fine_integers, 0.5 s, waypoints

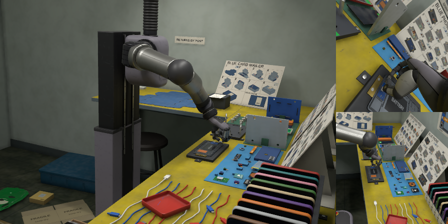R 410 -10 26, 0 0 -100, 100 -3 0, 4, tips 15 26 91, 15 48 92, 5 37 56, -8 35 50. Base. Camera 831 -1435 515, -42 88 -24, 90 44 4
41030,-978,2581,-22544,-21861,7,408,1482,2572,9057,1526,4797,9213,526,3682,5615,-822,3485,4990,0,0,0

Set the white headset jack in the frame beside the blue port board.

40997,-932,2161,-22442,-21343,-1090,0,1525,3008,8881,1631,4423,8996,522,3684,5606,-820,3489,4984,4,0,0
